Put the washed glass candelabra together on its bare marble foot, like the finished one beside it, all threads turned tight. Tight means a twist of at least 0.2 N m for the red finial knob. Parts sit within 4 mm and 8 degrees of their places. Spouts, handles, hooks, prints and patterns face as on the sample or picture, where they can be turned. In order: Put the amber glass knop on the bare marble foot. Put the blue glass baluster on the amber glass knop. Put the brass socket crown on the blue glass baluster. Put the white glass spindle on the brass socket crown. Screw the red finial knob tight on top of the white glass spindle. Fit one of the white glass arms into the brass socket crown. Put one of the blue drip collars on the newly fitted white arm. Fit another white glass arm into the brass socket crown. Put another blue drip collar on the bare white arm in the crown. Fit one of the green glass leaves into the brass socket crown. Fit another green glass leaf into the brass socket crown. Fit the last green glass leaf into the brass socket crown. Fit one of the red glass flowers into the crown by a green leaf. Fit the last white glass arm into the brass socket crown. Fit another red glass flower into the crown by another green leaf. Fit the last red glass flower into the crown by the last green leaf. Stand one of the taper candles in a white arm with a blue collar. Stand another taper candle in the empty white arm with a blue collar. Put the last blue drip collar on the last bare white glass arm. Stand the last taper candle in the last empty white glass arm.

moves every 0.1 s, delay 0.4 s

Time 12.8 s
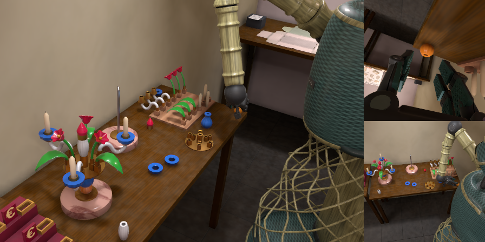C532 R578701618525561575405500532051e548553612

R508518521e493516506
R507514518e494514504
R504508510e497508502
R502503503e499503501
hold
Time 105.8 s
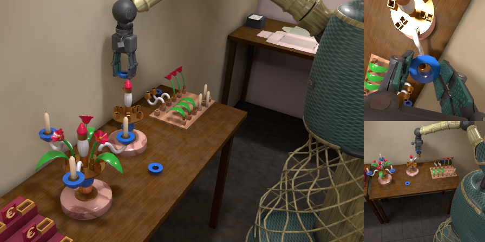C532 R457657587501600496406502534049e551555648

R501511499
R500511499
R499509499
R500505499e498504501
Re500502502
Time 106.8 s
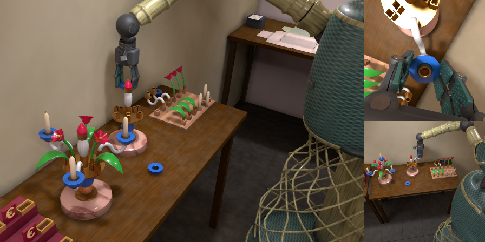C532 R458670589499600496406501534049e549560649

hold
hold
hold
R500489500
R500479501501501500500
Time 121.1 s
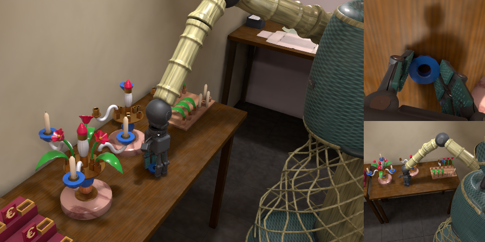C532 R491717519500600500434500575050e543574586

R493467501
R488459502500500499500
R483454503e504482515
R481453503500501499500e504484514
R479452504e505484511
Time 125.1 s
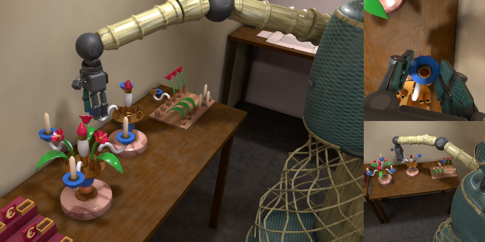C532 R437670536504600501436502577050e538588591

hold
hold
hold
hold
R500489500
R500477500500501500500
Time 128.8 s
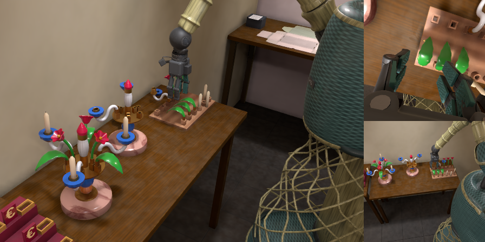C532 R510683601504600497548501588063e568527634

R501520499e489513497
R501519499e489512495
R500516499e491511495
R501515499e492510496
R501513500e493509496
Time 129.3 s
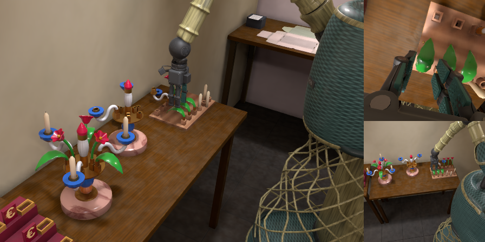C532 R510693601504600498548500588041e562533631

R501508500e496505498
Re499502499
hold
hold
hold
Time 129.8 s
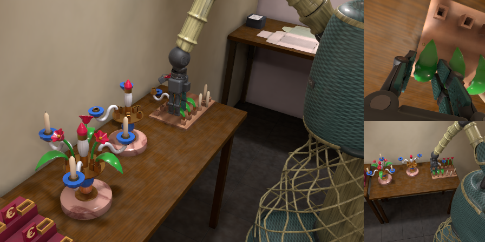C532 R510703601504600498548500588041e557539629

R500500500500499500460
hold
hold
hold
hold
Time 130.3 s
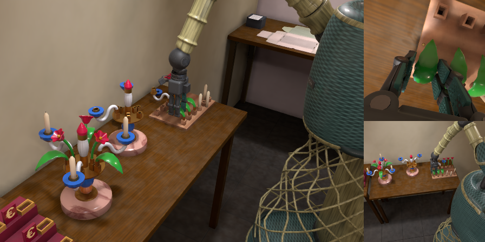C532 R511703601504600498547500588041e557539628

hold
R500495500
R500486500
R499476499
R499469499
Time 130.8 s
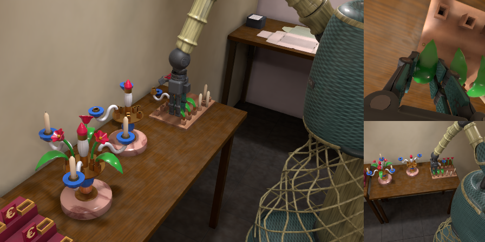C532 R511703601504600498547500588031e557539629

R494463496501499500500e517480507
R485458492
R477457489500498500500
R472459486500498500500
R467461485500498501500
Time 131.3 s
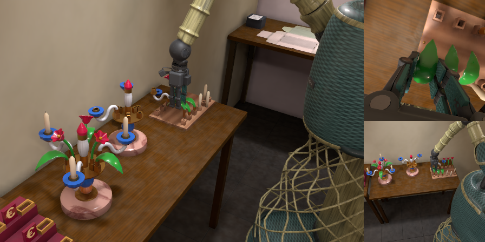C532 R510692601503600498547500588031e562533630

R464465485501498501500
R462467485501498500500e496503495
R461469484500498500500e493507496
R460473484500498501500e491509493
R458475483500498502500
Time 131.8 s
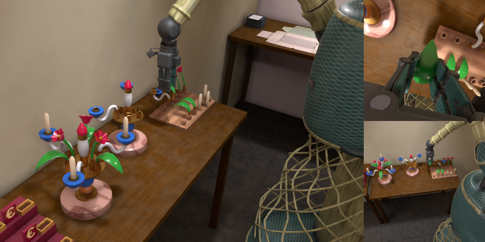C532 R496669594503600499543500590031e568526632

R456478482500498501500
R455483480500498501500
R455489478500498501500
R455496475500498501500
R458505473501498502500
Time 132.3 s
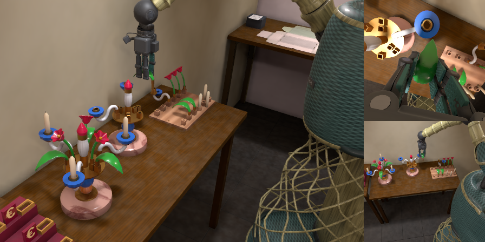C532 R474653584502600500540499592031e564530627

R462516472501497502500e476539476
R471523476
R482526486500499501500
R492520493
R499510497
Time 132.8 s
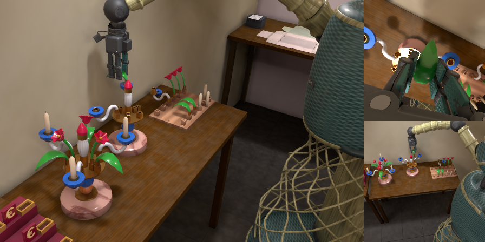C532 R450651570501600501536498593031e552545614

hold
hold
hold
R500506500499500501500
R501512500
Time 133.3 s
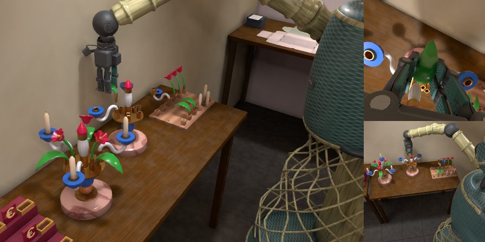C532 R443660564500600501535499594031e545559607

R502512500
R501510500
R500510500
R500511500
R500510500
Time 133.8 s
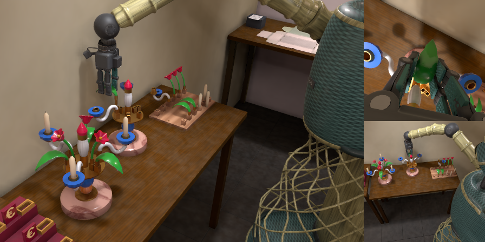C532 R443664564499600500535500594031e545559607

R500509500
R500505500
hold
hold
R501500500500500500515
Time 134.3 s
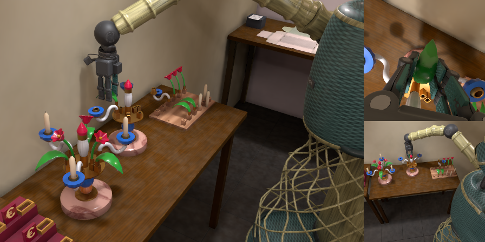C532 R443669564500600500535500594031e544562607

hold
hold
hold
hold
hold
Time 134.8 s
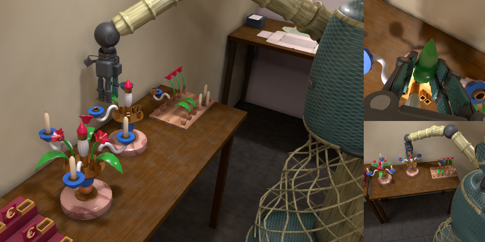C532 R444670564500600500535500594045e544562607

R500489500
R500478500
R502469502
R507467506500501500500
R516469516e515471518
R527472525500502499500
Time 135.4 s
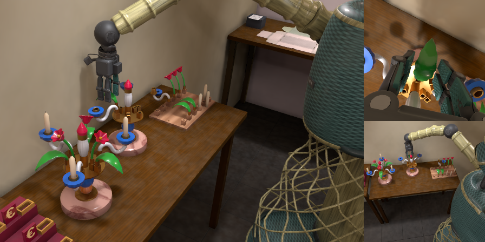C532 R443667564500600500535500594046e544561607

R536479531500502499500
R541487531500502499500
R544496530500502499500
R546502529499502498500e525471529
R546507529499503498500e523477528
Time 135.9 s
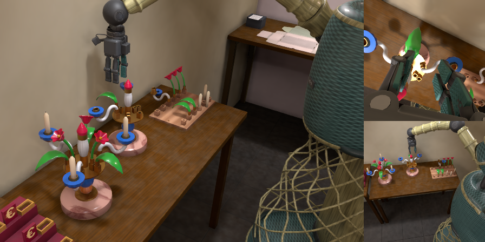C532 R452651573500600500537500593046e551547614

R546512528e522480524
R546516525500502499500e520483520
R545518524501502498500e517486517
R544522524500502498500
R542525523500502499500
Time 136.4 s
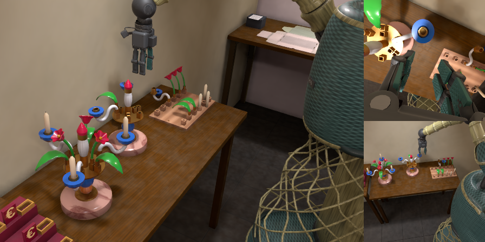C532 R476652590501600499541501591046e565529630

R541528522500502499500
R539530520500503499500
R535534518
R531537516500502499500e493508505
R522534511e489512503
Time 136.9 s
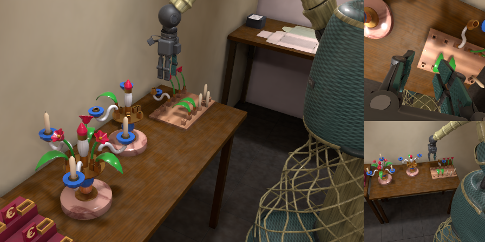C532 R499664604502600499544500590046e574521640

R512528506500501499500
R505515502
hold
hold
hold
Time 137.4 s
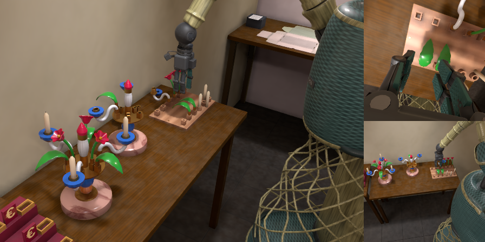C532 R515682613503600498547500588046e573524642

hold
R500510499500501500495
R501520499
R501525499499500500500
R501526499
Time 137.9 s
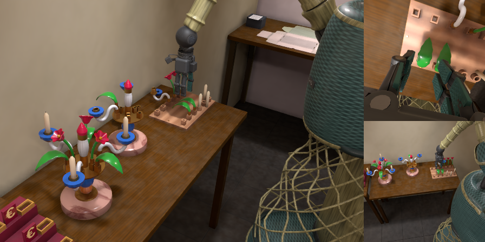C532 R516685613503600498548500588046e571525642

R502523499
R501519499
R501516499
R500514499
R500509500
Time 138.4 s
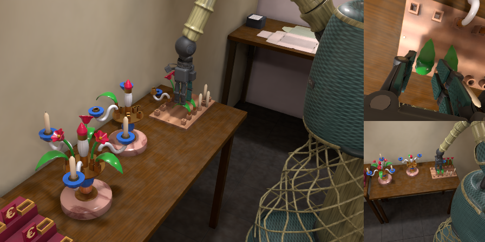C532 R516696613504600497548501588041e565532640

hold
hold
hold
hold
hold
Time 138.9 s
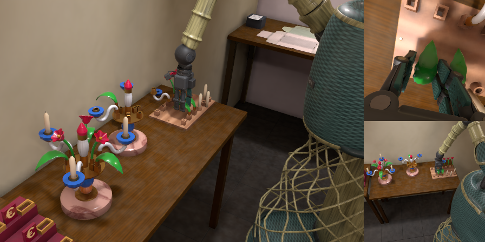C532 R517704613504600497548501588041e560537637

R500499499500500500460
R500499499500500500460
R500500500500500500460
hold
hold
hold
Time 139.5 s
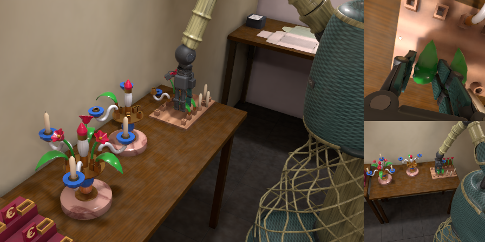C532 R517703613504600497548501588041e560537637

R500495500
R500485500e509490505
R500477500500501500500e513485506
R501475499500503500500e514483503
R499475498500507500500e515483501
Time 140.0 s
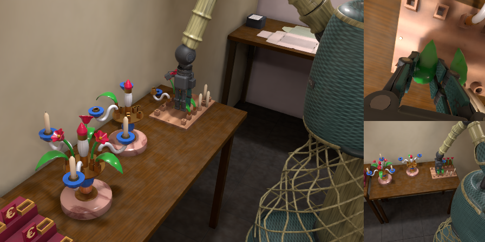C532 R517703613504600497548501588031e560537637

R498473497501513500500e516482496
R497471496501517500500e517480492
R495469495500518500500e517480489
R494471493500518500500e516482487
R493471492501518500500e515483485
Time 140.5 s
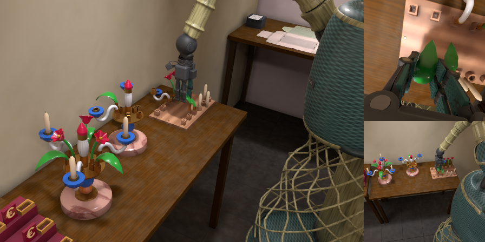C532 R516691612503600497555501583031e566529639

R492471491501518500500e514484484
R491472490500518500500e513485483
R490473490500518500500
R489473489500519500500
R488475488500518500500
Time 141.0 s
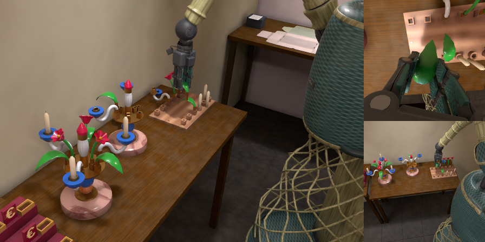C532 R513674609501600497580500560031e576519633

R487475487501518500500
R486477486501518500500
R484478484500518500500
R484480483500519500500e503498477
R483483482500519500500
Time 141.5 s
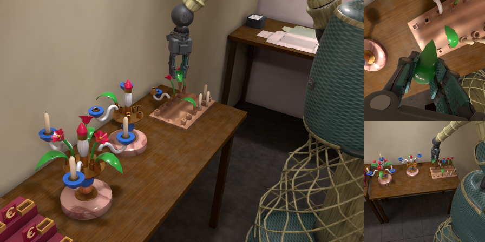C532 R508660602500600497596501528031e583511622

R481485480500518500500
R480489479500518500500
R480493478501518500500
R479496478501518500500
R479500478500518500500
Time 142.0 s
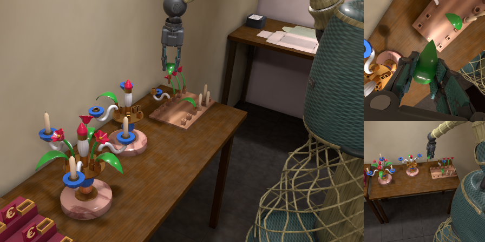C532 R499649593500600498600500492031e586509608

R480505478500518500500e488515478
R481510479500518500500e485516489
R482514481500518500500e482516499
R483518483500519500500e481517498
R486522486500519500500e484519489
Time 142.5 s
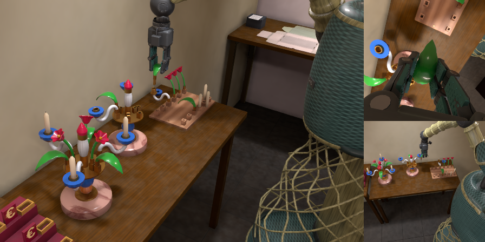C532 R488646580500600499591500458031e583515591

R490523489500516500500
R495520493500513501500e491513490
R498513497500509501500e494506499
hold
hold
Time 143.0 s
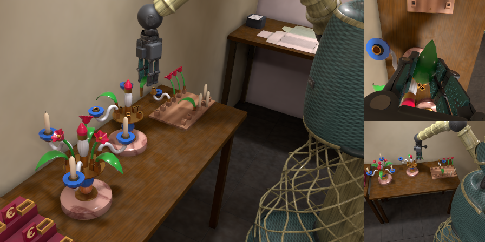C532 R479656571501600500571499430031e574524585

R501500500
hold
R500502500
R500508499
R501511499501500501500
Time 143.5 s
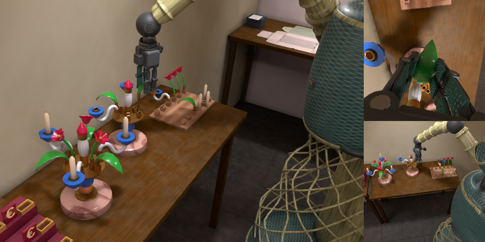C532 R478661570500600500563500422031e571528583

R501511499
R501509499
R501510500
R500512500
R500511500
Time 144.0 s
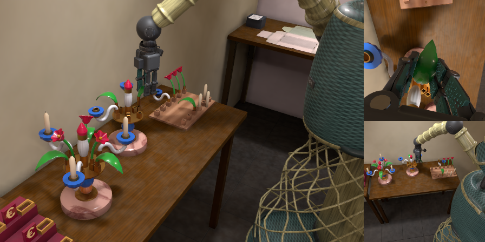C532 R478664570499600501563501422031e570530582

R500507500
R501503500
hold
hold
hold
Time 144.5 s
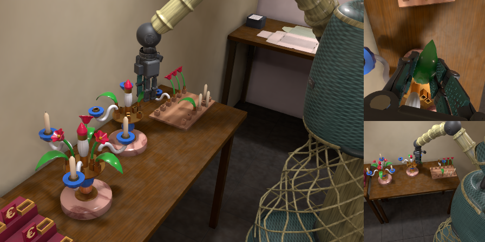C532 R478670570499600501563501422031e568532581

hold
R500501499500500500514
hold
R500500500
hold
hold
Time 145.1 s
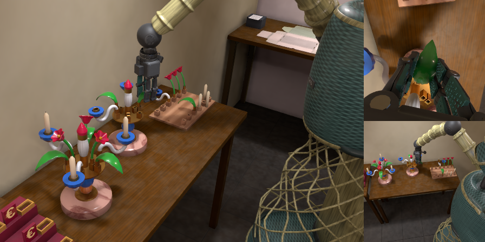C532 R479670570499600501563501422032e568533581

hold
R500489500
R500477500500499500500
R501472500500496500500
R503473502500491500500e510485513
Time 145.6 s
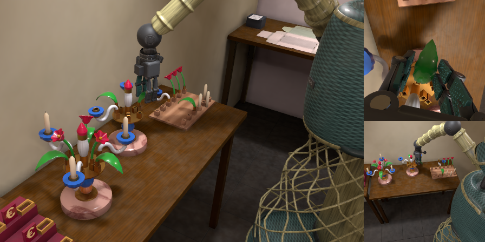C532 R479670570499600501563501422046e568533581

R506473506500486500500
R509471512499483500500
R514472516499481500500
R516475519500481500500
R518481522500481500500
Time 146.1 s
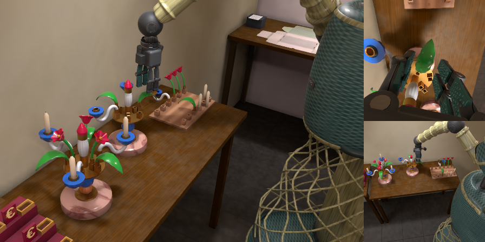C532 R479658570499600500571501429046e572527584

R520486523500480499500
R521491525500480499500
R522495527500481500500e512487538
R522500526499481500500e511490539
R522503526499481499500e510493536
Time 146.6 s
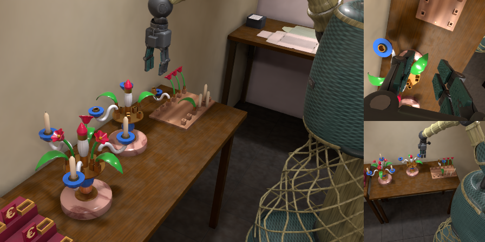C532 R487645580498600499591501459046e581515598

R522507526500481499500e508496534
R521510525500481500500e506498534
R520513524500481500500e505501533
R520515523500481499500e503503531
R519518522500481499500e501505529
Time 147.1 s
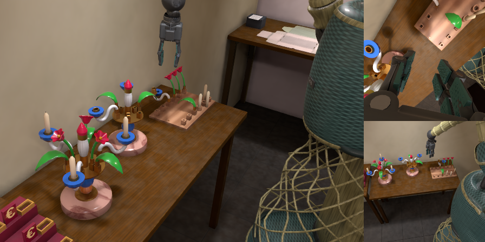C532 R499645596499600498600501495046e587509618

R518520521500481500500e499506528
R517522520500481500500e498508528
R516523519500481500500e496510526
R516526517500481499500e494512524
R514527516500481499500e492513522
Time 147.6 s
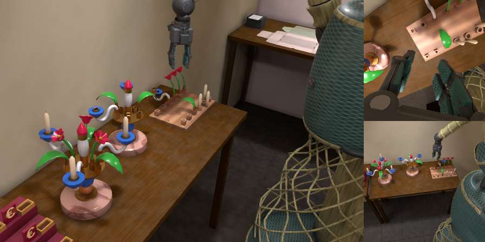C532 R510653609501600497595500532046e588509637

R513528515500480500500e491515520
R512529513500481500500e490516518
R511530511500481500500e487517515
R509531509500481500500e485518513
R505526505501485500500e486516508
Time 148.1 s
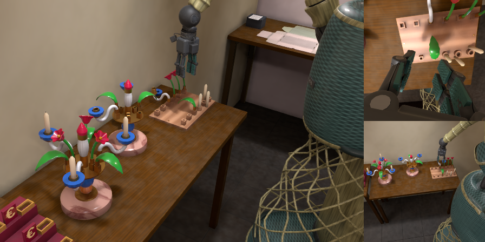C532 R518668619502600497576500565046e585515651

R503520502501489500500e489513504
R502510500500494500500e494507501
hold
hold
R500500500500500500500
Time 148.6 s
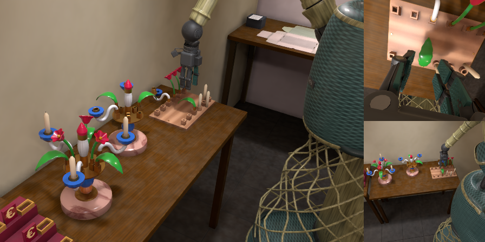C532 R522683624503600498551500586046e578525659

R500502500500500500495
R501510500
R502518500499500500500
R502524500
R501526500499499501500
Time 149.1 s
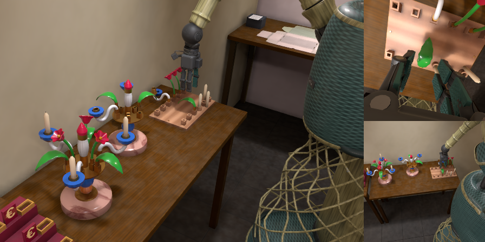C532 R522685624503600498548500588046e576527659

R501523499
R501518498
R501516499
R501515499e491510500
R500509499e495507502
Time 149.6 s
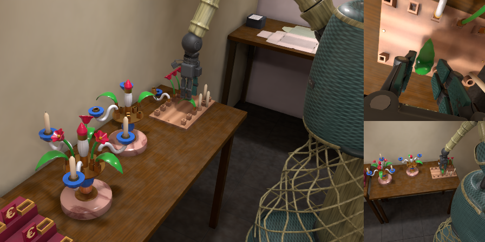C532 R523696625503600497547501588041e570532657

R500503500e499502501
Re500499500
hold
R500499500499500500460
hold
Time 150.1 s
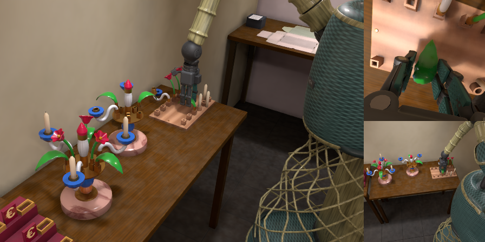C532 R523704624503600497548502588041e564538655

hold
hold
hold
hold
R500498500
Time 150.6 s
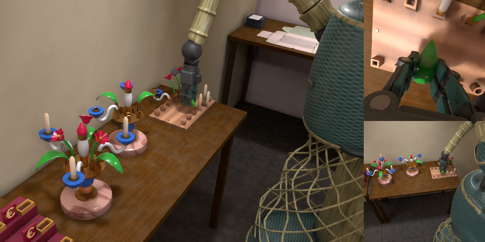C532 R523703624503600496547502588033e565538656

R500490500
R500479500
R500472499501498500500
R499470497501494500500
R496467493500488500500
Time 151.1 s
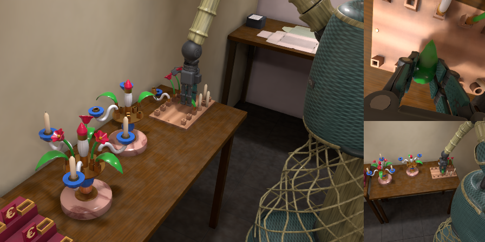C532 R523703624503600496547502588031e565538656

R493464490500484500500
R490464487500482500500
R488465483500482500500e513495512
R487467480501482500500e509497509
R486468479501481500500e506498505
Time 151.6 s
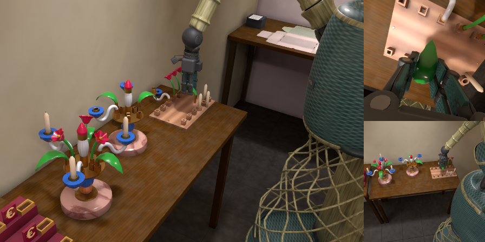C532 R522687622503600497536502593031e574529660

R485470478500481500500e502499502
R484471477499482500500e500500501
R484472476500482501500e498500499
R484473475500482501500
R483474473500482500500
